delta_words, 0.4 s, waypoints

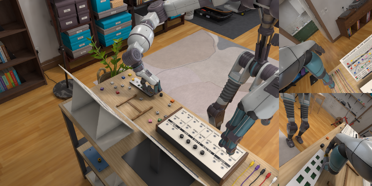R 59 913 1043, -1 100 -1, 85 0 -52, 5, tips 24 40 133, 27 76 136, 9 54 93. L 262 453 370, 0 100 0, 86 0 52, 119, tips 22 14 152, 30 -130 154, 6 -130 154. Base. Camera 936, -1 66 75, 100 1 0

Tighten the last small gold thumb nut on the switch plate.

R right 4 near 1 tipaway 1 ccw 48 close 1t500500500i500499500m500500500 L right 0 tipaway 0 B500500500
